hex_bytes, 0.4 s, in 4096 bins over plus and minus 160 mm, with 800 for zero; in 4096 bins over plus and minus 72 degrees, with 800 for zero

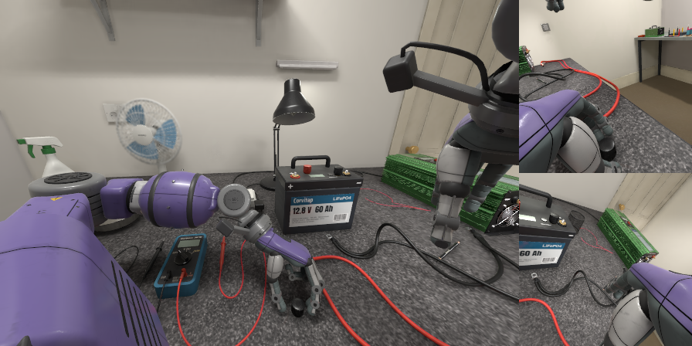R 239 128 193, 0 100 0, 72 0 70, 96, tips 15 -12 123, 21 106 124, 4 106 125, -13 107 122. L 68 337 218, 10 89 -44, -99 14 7, 36, tips 15 -21 125, 24 -72 126, 7 -72 126, -10 -40 65. Base. Head 46 20. Camera 358, 0 34 94, 100 0 0

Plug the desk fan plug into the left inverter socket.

8008008008008008000008008008008008008008008008008008008008777F26767FE7D57FD9F7800800800800800800800800800800800800800800800800800
